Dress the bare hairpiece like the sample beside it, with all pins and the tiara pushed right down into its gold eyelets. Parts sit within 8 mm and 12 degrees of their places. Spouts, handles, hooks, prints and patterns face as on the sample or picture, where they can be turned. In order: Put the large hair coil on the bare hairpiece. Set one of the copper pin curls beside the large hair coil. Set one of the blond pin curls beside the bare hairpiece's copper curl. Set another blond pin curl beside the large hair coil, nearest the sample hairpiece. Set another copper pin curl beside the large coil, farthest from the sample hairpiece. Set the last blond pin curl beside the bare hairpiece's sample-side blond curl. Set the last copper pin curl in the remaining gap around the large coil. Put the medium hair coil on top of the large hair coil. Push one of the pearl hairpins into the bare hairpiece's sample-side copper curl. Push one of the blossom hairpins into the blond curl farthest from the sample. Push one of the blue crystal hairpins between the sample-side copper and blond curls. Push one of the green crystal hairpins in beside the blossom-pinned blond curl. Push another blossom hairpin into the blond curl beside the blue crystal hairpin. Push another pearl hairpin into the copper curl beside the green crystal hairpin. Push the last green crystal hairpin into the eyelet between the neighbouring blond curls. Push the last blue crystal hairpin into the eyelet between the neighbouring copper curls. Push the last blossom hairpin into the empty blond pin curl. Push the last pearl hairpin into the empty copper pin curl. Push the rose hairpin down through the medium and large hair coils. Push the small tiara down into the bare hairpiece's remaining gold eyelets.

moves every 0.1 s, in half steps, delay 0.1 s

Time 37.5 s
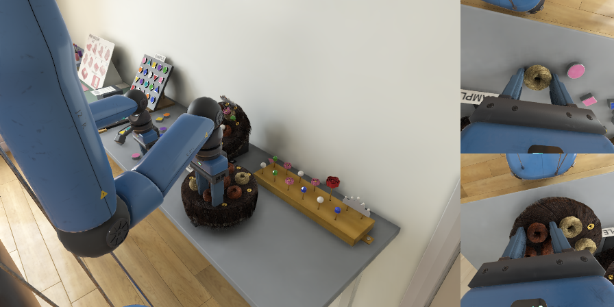C532 R483630404500600500437500577049e446579334 L426652480505600504437500578052e378579413

R500480500 L500476500500500500493
R507468497 L502452497
R519458492 L507428492
R543462486 L517414482
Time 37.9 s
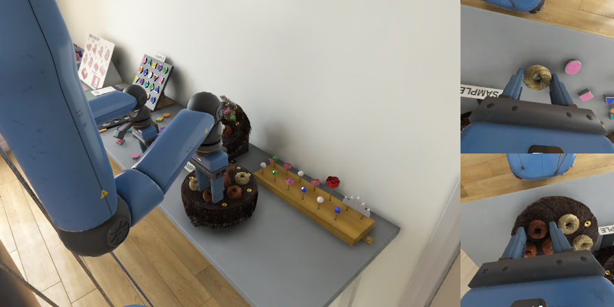C532 R484625404500600500437500577049e447579335 L427644480505600505437500578052e377579412

R573478476 L530412469
R590492470 L547424453
R596496469 L564442440
R596498469 L574462430
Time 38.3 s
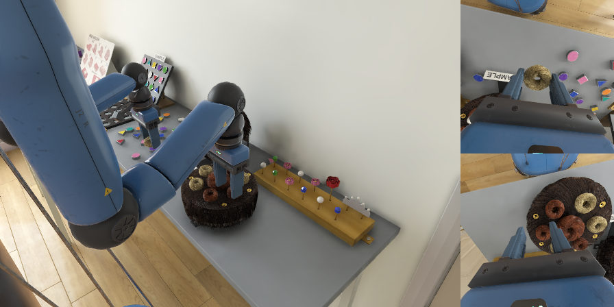C532 R499620398499600500437500577049e451579339 L435627472505600505437499578052e376579413

R596498469 L577480425
R596496469 L577488422
R596496469 L577490422
R596498469 L578492423
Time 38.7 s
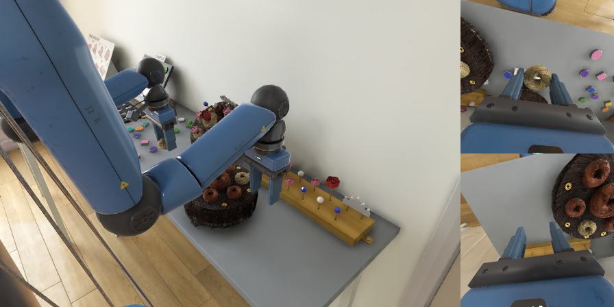C532 R521620392499600500437500577049e461577344 L451622455505600505437499578052e379579418

R596498469 L578492423
R591496468 L578490423
R585496471 L579490422
R567498477 L579492422
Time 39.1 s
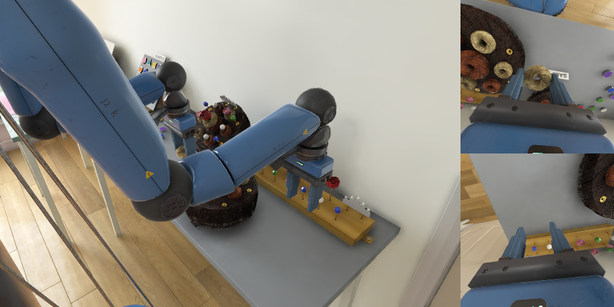C532 R541619385499600500437500577049e474573347 L468620439505600505437499578052e390579420

R547498484 L577490422
R526498492 L572494426
R509498496 L564502436
L546512455
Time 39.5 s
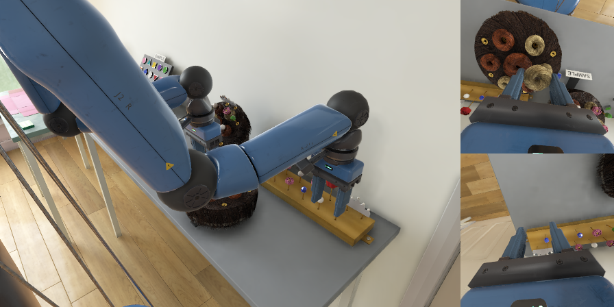C532 R550619382499600500437500577049e479571348 L484619423505600505437499578052e404577419

L521524477
L506524494
L499512502
hold
